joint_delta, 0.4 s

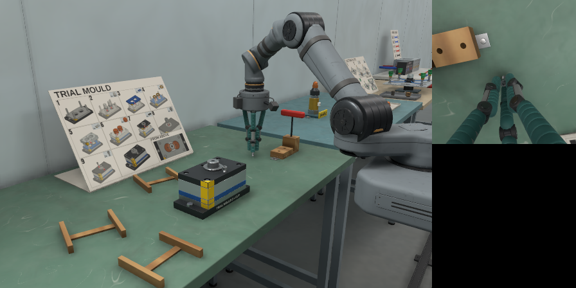R joints -41 64 41 80 -20 70 -73, 575 -63 33, -1 0 -100, -52 86 0, 12. Torso joints 696. Base. Camera -65 922 411, 60 -74 -30, -77 -63 -1

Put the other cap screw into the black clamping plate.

R505483466499485543497497
